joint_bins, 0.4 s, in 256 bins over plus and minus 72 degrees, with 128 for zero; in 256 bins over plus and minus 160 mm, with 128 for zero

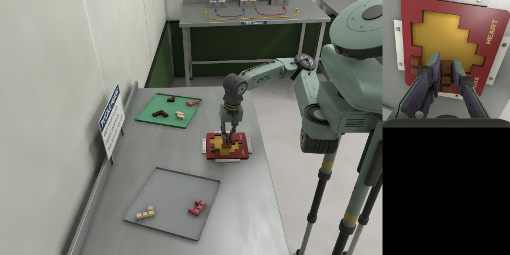R joints 96 106 -69 133 111 -91 123, 540 -144 910, 10 -4 -99, -99 -14 -9, 18. Torso joints 587. Base. Camera 605 918 1712, 6 -81 -58, -100 -4 -5

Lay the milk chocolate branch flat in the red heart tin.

130 127 124 127 131 126 135 33 128 128 128 128
